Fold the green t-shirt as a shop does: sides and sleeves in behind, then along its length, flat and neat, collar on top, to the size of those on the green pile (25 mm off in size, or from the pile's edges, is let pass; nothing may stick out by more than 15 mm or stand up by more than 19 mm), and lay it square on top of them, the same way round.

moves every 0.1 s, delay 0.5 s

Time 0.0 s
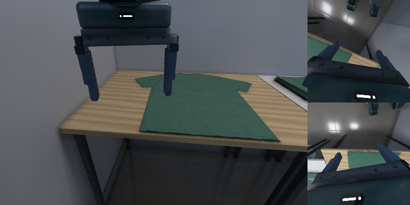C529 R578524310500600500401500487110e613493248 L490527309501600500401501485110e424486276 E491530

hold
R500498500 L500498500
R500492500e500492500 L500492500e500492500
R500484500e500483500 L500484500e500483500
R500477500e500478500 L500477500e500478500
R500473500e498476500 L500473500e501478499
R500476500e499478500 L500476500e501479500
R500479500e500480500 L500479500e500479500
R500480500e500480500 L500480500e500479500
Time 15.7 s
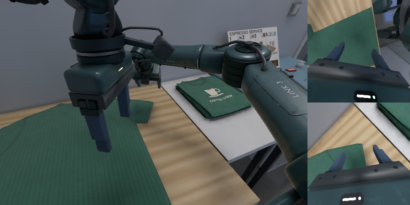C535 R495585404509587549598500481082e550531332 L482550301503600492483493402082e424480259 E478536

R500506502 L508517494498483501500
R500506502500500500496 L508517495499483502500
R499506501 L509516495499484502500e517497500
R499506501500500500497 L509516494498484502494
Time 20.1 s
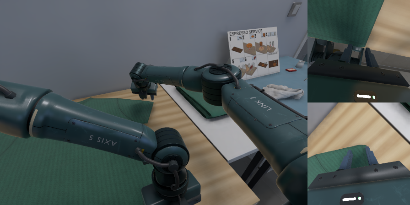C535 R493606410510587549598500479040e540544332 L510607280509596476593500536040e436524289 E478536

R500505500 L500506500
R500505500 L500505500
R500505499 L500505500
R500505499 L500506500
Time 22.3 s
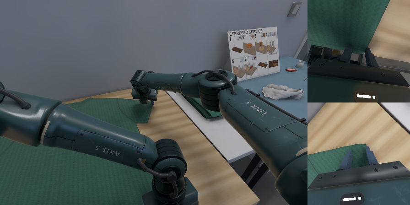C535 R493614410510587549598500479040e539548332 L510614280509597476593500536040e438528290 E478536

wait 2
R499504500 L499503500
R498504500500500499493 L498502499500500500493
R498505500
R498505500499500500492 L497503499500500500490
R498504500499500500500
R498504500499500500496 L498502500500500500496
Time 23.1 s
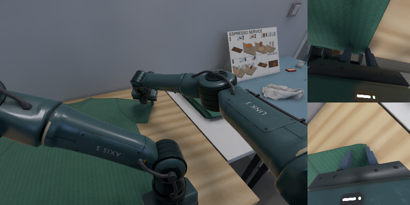C535 R493614410510586549598501479040e539548332 L510615280509597476593500536040e438528290 E478536

R498505500 L497502499
R498505500500500499494 L497503499500500499494
R498505500
R498505500499500500495 L498502500500500500495
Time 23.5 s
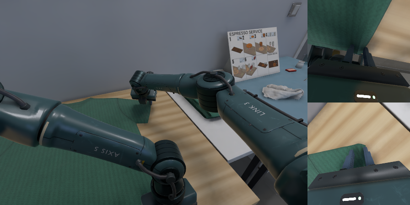C535 R492614410510586550598501479028e538548332 L509615280509597476593500536028e437528290 E478536

R498505500 L497503499
R498505500499500500495 L497503499500500500495
R497505500
R498505500499500500497 L497503500500500500497
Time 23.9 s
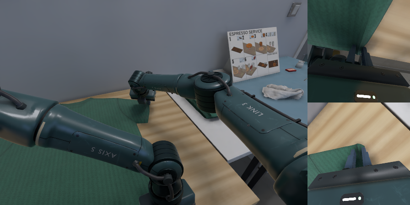C535 R491614411511586550598500479018e536548332 L509615280510597476593500536019e436528290 E478536

R498505500 L497503499
R498504500 L497503499
hold
R499505499
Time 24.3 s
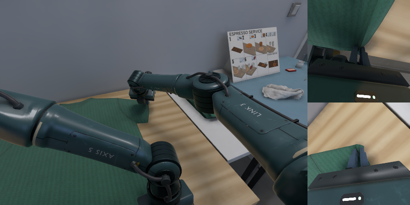C535 R490614411510586550598500479009e535549331 L508615279509597476593500536009e436527290 E478536

R499505499500499500490 L498503500499500500490
hold
hold
R499504500499500500500 L499503500500500501500
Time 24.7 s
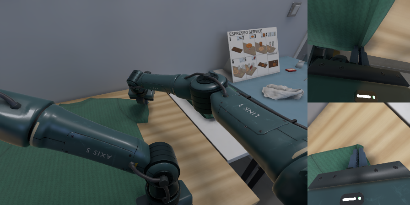C535 R489614411510586549598500479005e533549331 L507615279510597477593500536005e435527290 E478536

hold
hold
R500505499
hold
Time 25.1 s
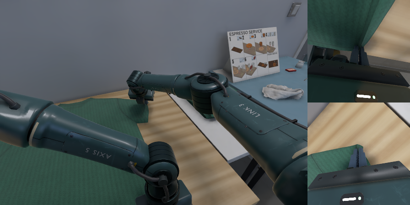C535 R489614411510586550598500480004e534549331 L507615279510597476593499536004e434527290 E478536

hold
hold
hold
E505501
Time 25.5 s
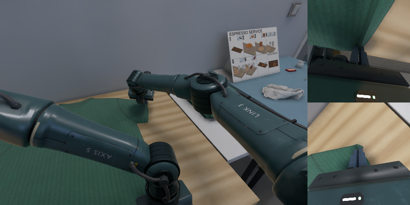C535 R489614411510586550598500479004e534549331 L507615279509597476593500536004e435527290 E478536

E522508
E547517
E564523
E562522
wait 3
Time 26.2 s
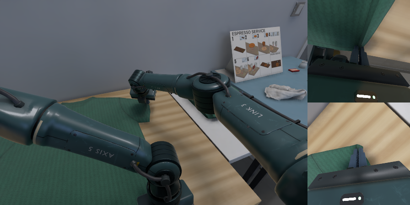C536 R494614411511586549597500477004e536549330 L508614279509597476594500534004e437527292 E479536

hold
hold
hold
hold
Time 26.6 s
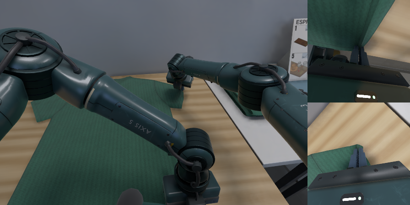C541 R539612408523586545589500454004e560547319 L520613276503597475600500510004e454525306 E494542

R495499499499498500500
R489493499499497500500 L499502501
R487489499500496499500
R488487499501496499500
R488487499501496500500
R488487499500496500500
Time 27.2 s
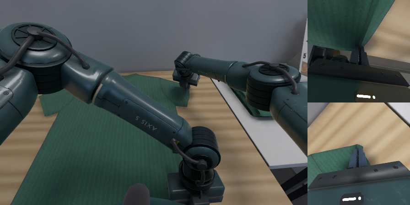C541 R543612407524586545588500452004e562546318 L521613275502597475600500507004e455525307 E495542

R486486499500495500500 L499501501
R484485499501494500500
R483485498501494499500 L499501500
R483485498501494499500 L499500500
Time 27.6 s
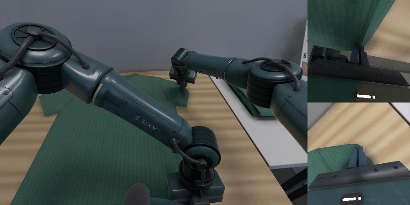C541 R537607406522586546590500457004e562543318 L521612275502597474600500507004e455525307 E495542

R482484499502494500500
R482484499502494500500
R483485499501494500500 L500500500
R483485499501494500500 L500499500
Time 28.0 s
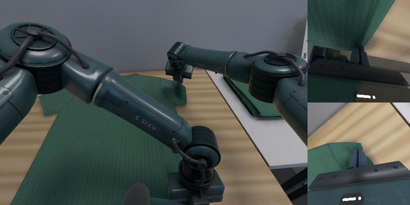C541 R531601406519586548593500464004e561541318 L521612275502597474600500507004e455525307 E495542

R483485498501493499500
R483485498502494499500 L499499500
R483484499502494500500
R483485499501494500500 L499499500
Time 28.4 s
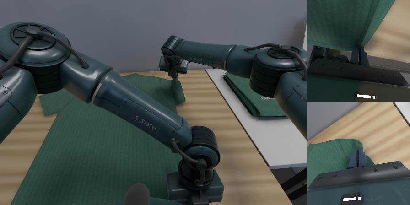C541 R523594405515584552596500473004e560536318 L521612275502597474600500507004e455525307 E495542

R484486498501494500500 L494495499499500498500
R485487499501495500500 L488490499499500496500
R485487499501495500500 L486488499499500496500
R485488499501495500500 L486488498499500496500
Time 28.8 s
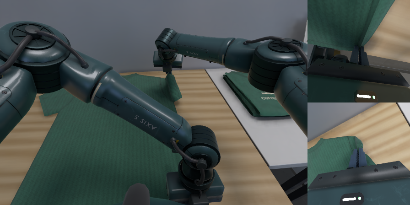C541 R516588404511583555598500481004e559534318 L520612275502597474600500507004e455525307 E495542

R485488498501496500500 L486489498499500496500
R485487499501496500500 L485489499499500496500
R485487499502495500500 L485489499499500497500
R485488499502495500500 L486488498499500497500
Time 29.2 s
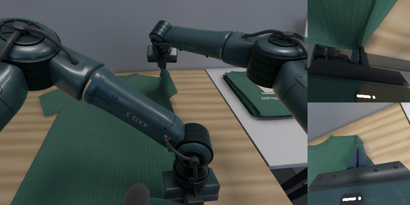C541 R509581404506582557599500490004e556531318 L518610275504596474600497507004e450523307 E495542

R485488498501495500500 L486488498499500496500
R485487499501496500500 L486489499499500496500
R485487499501496500500 L486489499499500496500
R486488499501496500500 L487489499499500496500
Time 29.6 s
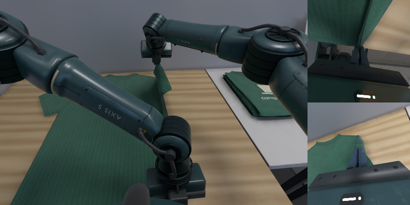C541 R502575403502581559600500497004e553529317 L510604275511595472599491508004e437519307 E495542

R492493499501497500500 L491494499
L497498499
hold
R500500500
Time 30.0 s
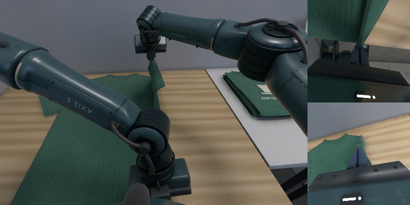C541 R495569403498580561600500504004e549526317 L504599274516594471599485508004e426518305 E495542

R499500500
hold
hold
hold
